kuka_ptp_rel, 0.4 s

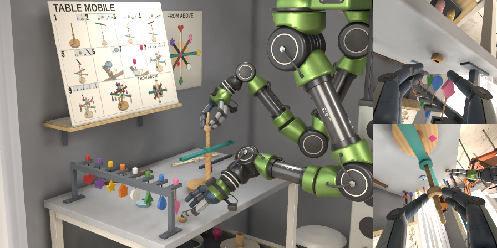R joints -20 13 127 11 -94 -123, 489 51 1005, -3 71 -71, -96 18 22, 27, tips 0 -20 147, 12 21 146, -12 27 147. L joints -4 -39 131 -51 -74 -30, 367 317 810, 79 19 -59, -39 89 -23, 46, tips 0 32 146, 12 -31 146, -12 -31 147. Torso joints 558. Base. Camera -534 1478 1405, 60 -77 -22, -79 -62 0

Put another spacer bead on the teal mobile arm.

R: PTP_REL {A1 0.01, A2 -4.71, A3 -3.58, A4 0.08, A5 8.12, A6 -1.66}
R: GRIP(12.0)
L: PTP_REL {A1 -0.27, A2 0.21, A3 -0.13, A4 -0.04, A5 -0.26, A6 0.11}
L: GRIP(46.2)
